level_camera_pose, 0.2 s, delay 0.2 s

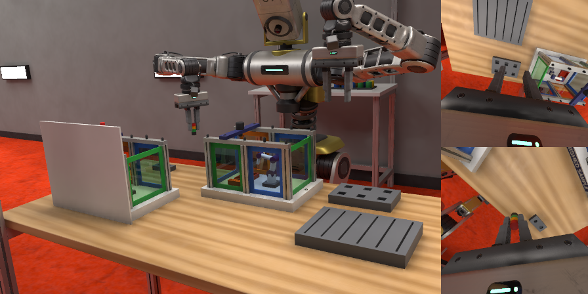R -116 302 1544, -1 100 0, -90 -1 -44, 16. L 275 162 1082, 0 100 0, -82 0 57, 38. Base. Camera 477, -2 24 97, 100 7 0
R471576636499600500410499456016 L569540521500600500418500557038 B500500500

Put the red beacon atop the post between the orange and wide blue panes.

R492563623500600500410500456000
